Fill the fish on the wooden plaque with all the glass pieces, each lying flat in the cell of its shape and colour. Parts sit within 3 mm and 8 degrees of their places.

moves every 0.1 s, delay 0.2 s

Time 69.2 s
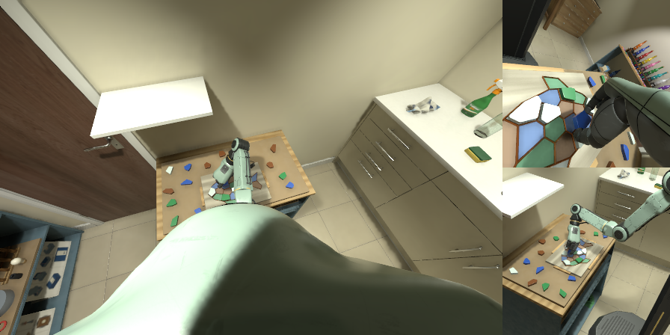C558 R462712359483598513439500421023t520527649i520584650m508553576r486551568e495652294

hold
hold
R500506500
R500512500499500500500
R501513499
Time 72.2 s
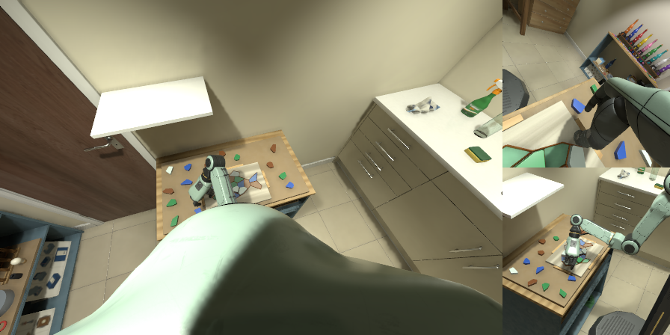C558 R435710328498600503423501436030t520522649i520590650m508553589r487548579e490660271

R486508485498503500500
R494508494499502500500
R499507499
R500505500
hold
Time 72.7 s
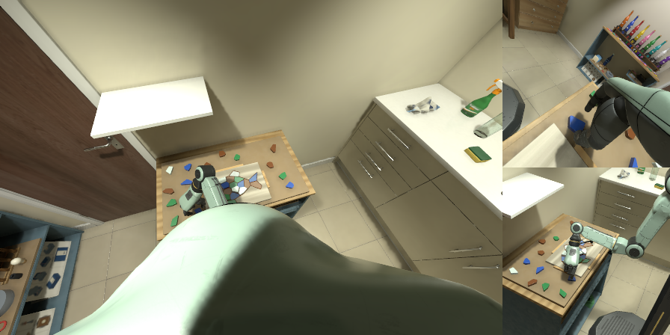C558 R429714320501600500419501441030t520522649i520590650m508553589r487548579e490661266

hold
hold
R500508500t500504500i500498500
R500516500t500502500i500499500
R500516500t500506499i500495500m500500498r500500498
R500512501t500501500i500499500m500500501r500500501
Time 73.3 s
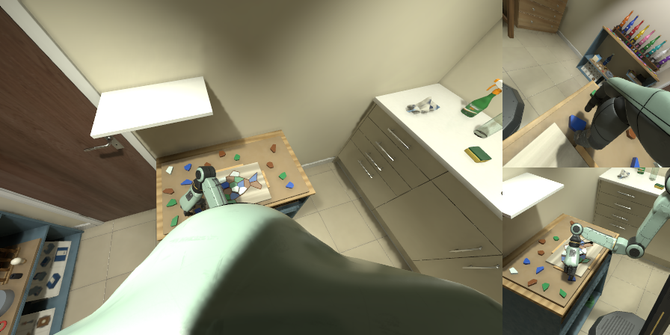C558 R429718320500600500420500441028t520524649i520589650m508553589r487548579e490661266

R500508501t500501500i500499500r500500501
R500505500t500505499i500496499m500500499r500500499
Rt499500500i499500500m499500500r500500501
Rt500503500i500497500m500500499r500500499
Rt500497501i500501501m500500501r500500501
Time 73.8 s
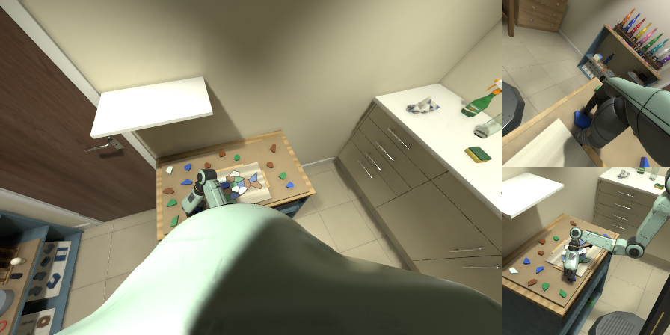C558 R429723320500600500419500441023t520527648i520586649m508553589r487548579e490661266

Rm500500501
Rt500501500i500500501
Rt500505500i500495500
R500501500t500506500i500493500
Rt500505500i501493500
Rt500504500i501494500
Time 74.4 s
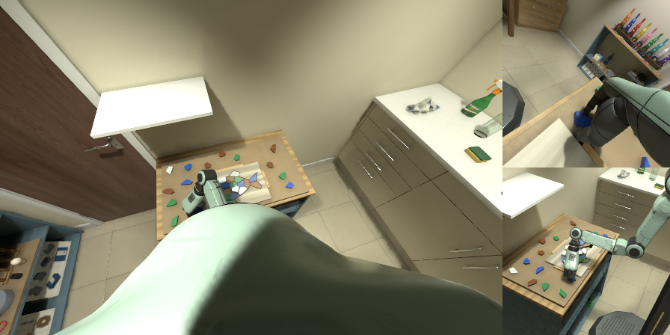C558 R429723320500600500419500441017t520531649i520582650m508552589r487548580e490661266

Rt500500499i500498500
Rt500504499i500495499m500500499r500500499
Rt501508498i501491497m500500496r500500496
hold
R500495500t501509498i501492498m500500496r500500496
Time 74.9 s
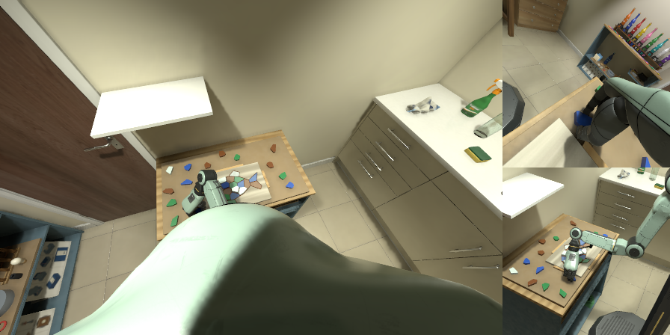C558 R429723320500600500419500441014t519533648i520578651m508553589r487548579e490661266

R501489500500501500500m500500496r500500497
R502483502500503500500m500500496r500500497
R503479505500506500500m500500496r500501497
R507478514499514500500
R511480523499524500500m500500496r500501497
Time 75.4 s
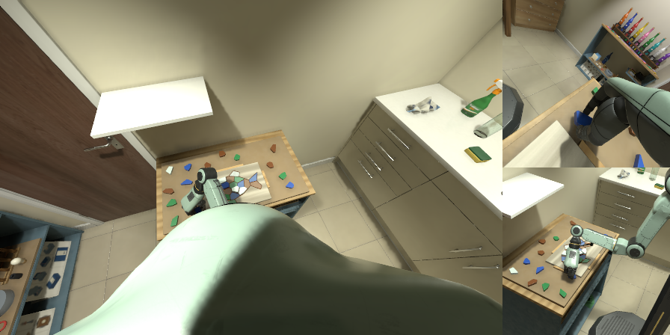C558 R429717321500600501418500443013t520533648i520578650m508553582r487549573e491661266

R516487532500533500500
R519494537500539500500m500501497r500501497
R520497539500542500500
R520499540501543500500
R521501540501542499500r500501499
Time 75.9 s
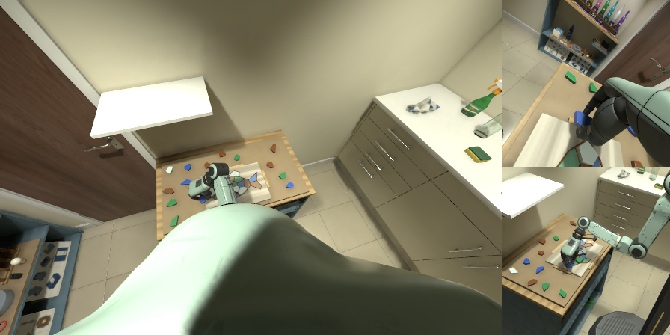C558 R437710336500600499400500497013t520533648i520578650m508553577r486550569e495662263

R520502539501541499500
R516503533502535500500
R512504525502527500500
R508505515501517499500
R503505507501508499500
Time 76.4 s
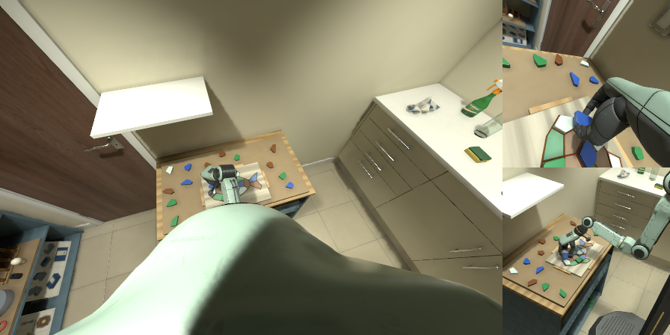C558 R447711358499600499426500567014t520533648i520578650m508554576r486551567e497662259

R500504503
R500503500
hold
hold
hold
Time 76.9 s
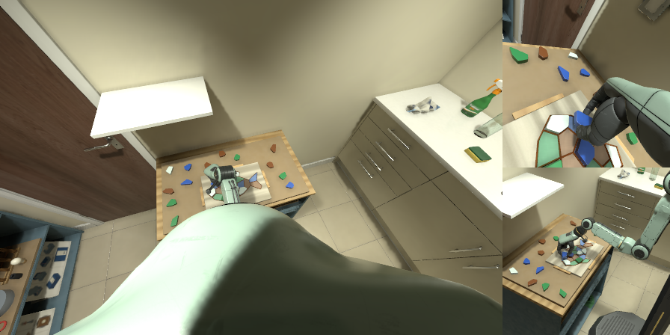C558 R448713360500600500431500572014t520533648i520578650m508554576r486551567e497662259

R500507500
R500513500
R500513500
R500509500
R501506500
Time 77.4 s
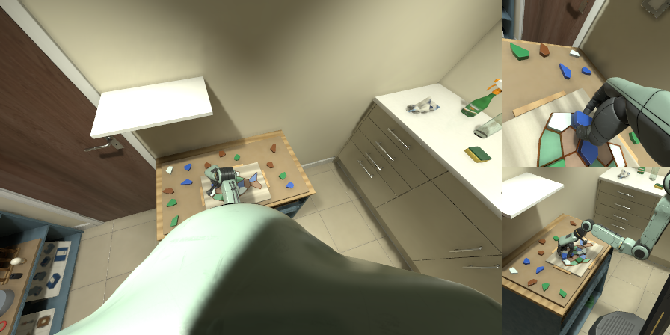C558 R448716360500600500431500572014t520533648i520578650m508554576r486551567e497662259

R500504500
hold
hold
hold
R501500499t500504499i500496499
R501501499t500499500i500499500
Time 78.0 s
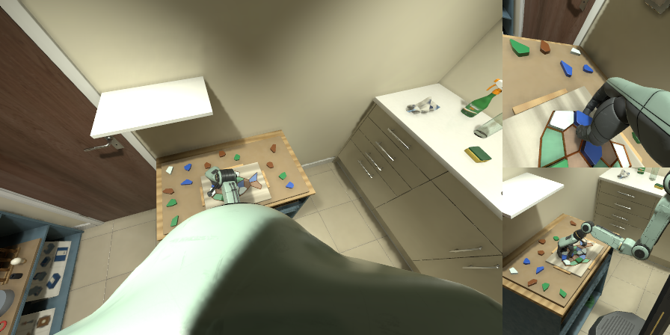C558 R448719360500600500431500572014t520533648i520578650m508554576r486551567e497662259

R500501500i500501500
R500500500500500499500
R500496500t500499500i500501500
R500491501i500501500
R500486503500501500500t500496500i499504500
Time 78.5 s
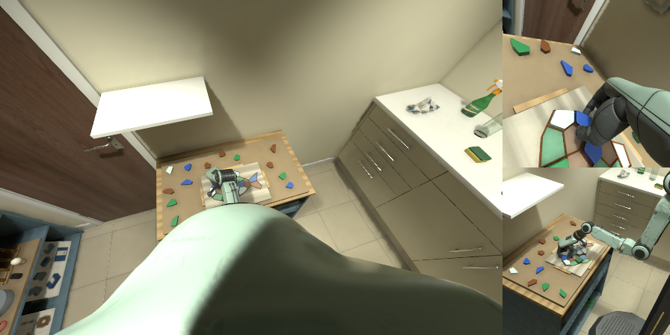C558 R448719359501600500431500572016t520532648i520580650m508554576r486551567e497662258

R501483509500502500500t500497500m500499504r500499503
R501484522500505500500m500499508r500499506
R501487536500508500500m500498509r500499506
R501492549500511500500m500498505r500499507
R502497558500513500500m500499504r500499506
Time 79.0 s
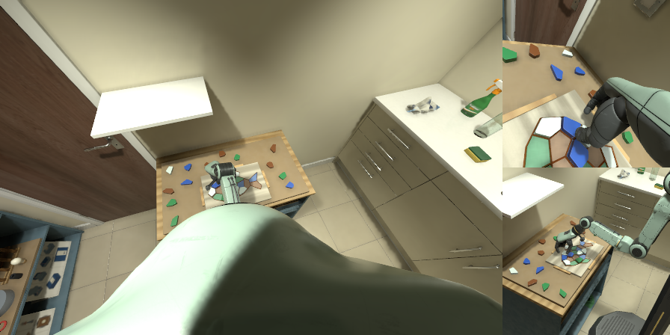C558 R448711369500600500436500577020t519529648i520584650m508552584r487550573e495661267

R503499562500514500500r500499505
R503499562500514500500
R503500558501513500500m499501502
R502502553502512500500
R502504547502511500500
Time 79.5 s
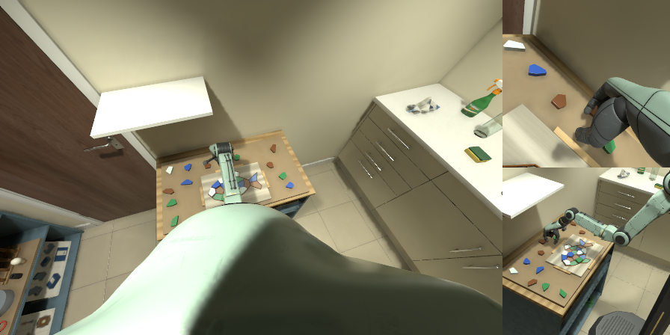C558 R449710401500600499457501590020t519528648i520584650m508551588r487549580e488651293

R502506540501510500500m500501501
R501507527501507500500
R500508514
R500508504
R500505500501501500500
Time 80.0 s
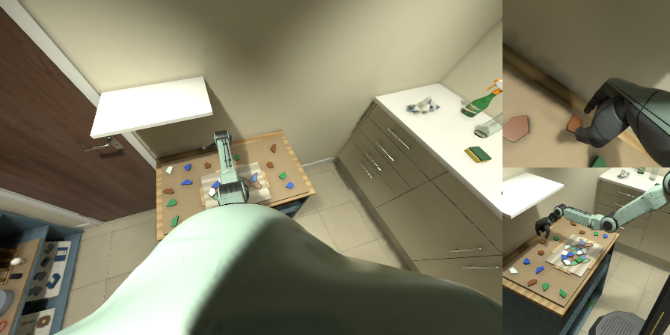C558 R449713419500600499471501596021t519528648i520584650m508552589r487549580e484641309

R500503500
R500502500
R500501500
hold
hold
